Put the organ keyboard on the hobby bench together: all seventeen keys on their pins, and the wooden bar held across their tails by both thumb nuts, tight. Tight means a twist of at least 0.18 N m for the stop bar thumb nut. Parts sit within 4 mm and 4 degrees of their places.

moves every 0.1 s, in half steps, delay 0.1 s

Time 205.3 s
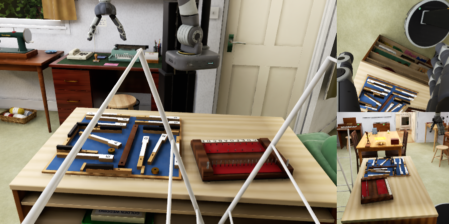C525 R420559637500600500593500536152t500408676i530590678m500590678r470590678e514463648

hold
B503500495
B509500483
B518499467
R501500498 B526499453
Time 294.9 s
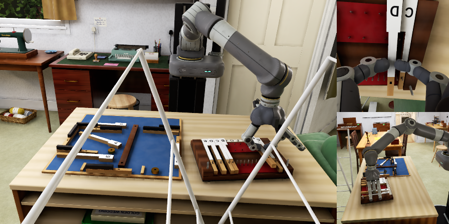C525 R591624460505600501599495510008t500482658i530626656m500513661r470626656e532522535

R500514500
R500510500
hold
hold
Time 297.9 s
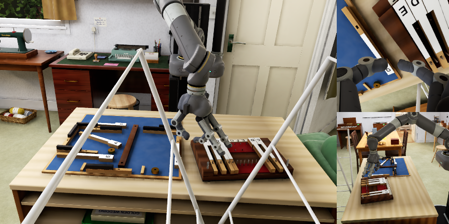C525 R524617461498600498581501442017t500479658i530625657m500519661r470625657e502508549

R396500502498530504500e469500515
R396500502498532505500e472502514
R394500501498532505500
R394500501496532505500
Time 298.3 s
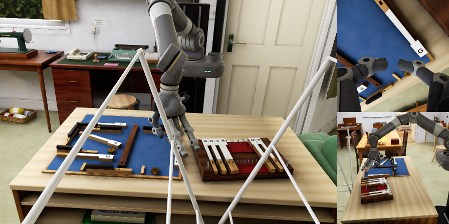C525 R500617461494600497565502424017t500479658i530625657m500519661r470625657e495508553

R397500500497532503500
R394500501497532503500
R395500499496532505500
R394498501496530505500e474518504
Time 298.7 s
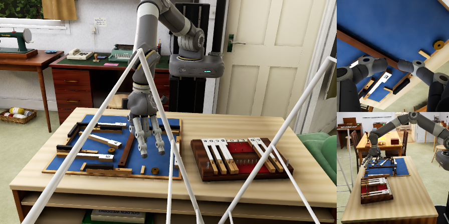C525 R476617462491600497544501410017t500479658i530625657m500519661r470625657e489510555

R396498502496530505500e472522503
R396502502496532505500e473528501
R397500500496532505500e477532498
R396502502496532505500
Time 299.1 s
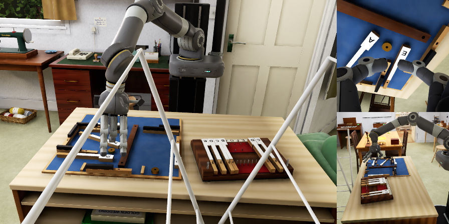C525 R453617462488599497520499402017t500479658i530625657m500519661r470625657e483515556

R397502500495530506500
R406510500496528505500
R424522499496522505500
R447526501496516505500
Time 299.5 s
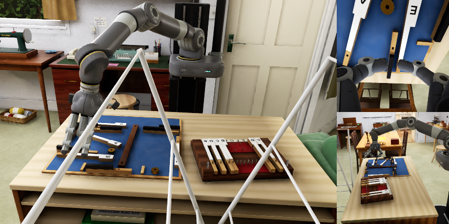C525 R431619462484599497498496400017t500479658i530625657m500519661r470625657e479525554

R471520500497508503500
R487512499499502502500
hold
hold
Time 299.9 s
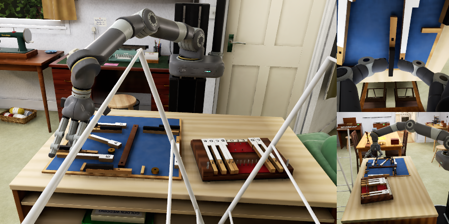C525 R425623462483598496492495400017t500479658i530625657m500519661r470625657e478531552

hold
R502508501m500499499
R502516501t500502499i500499501m500496498r500499501
R500520500i500499500m500498500r500499500
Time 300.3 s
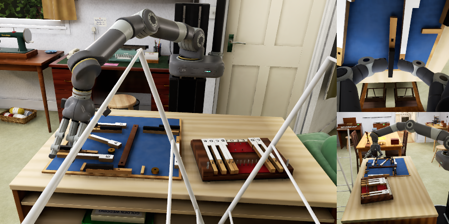C525 R425624462482598496492495400017t500479658i530625657m500518660r470625657e478531552

R500520500t500503498i500499501m500496498r500499501
R500516500t500505498i500496504m500493497r500496504
R500510500t500501500i500504497m500501500r500504497
R500506500i500503497m500503502r500503497
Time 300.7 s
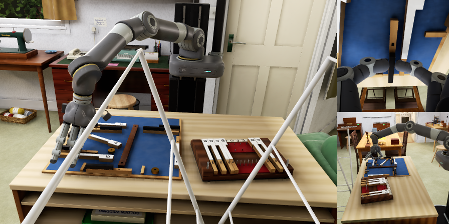C525 R425628462482598496492495400007t500482657i530621660m500512658r470621660e477534551

hold
R500502500t500499501
Ri500503497r500503497
hold
hold
